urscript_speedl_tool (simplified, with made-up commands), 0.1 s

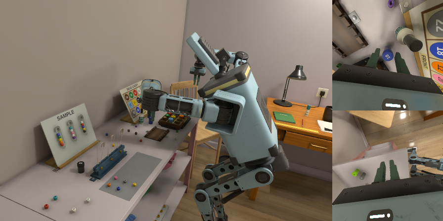R 273 495 1801, 0 100 1, 92 0 -39, 13. L -44 635 1411, 0 100 0, -47 0 88, 42. Base. Camera 677, 3 38 93, 100 -8 0

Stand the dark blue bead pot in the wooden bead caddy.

right: speedl(in_tool([0.000, 0.000, 0.000, 0.00, 0.00, 0.00]), a=5)
right: rq_move(225)
left: speedl(in_tool([0.000, 0.000, 0.000, 0.00, 0.00, 0.00]), a=5)
left: rq_move(196)
set_base([0.000, 0.000, 0.00])
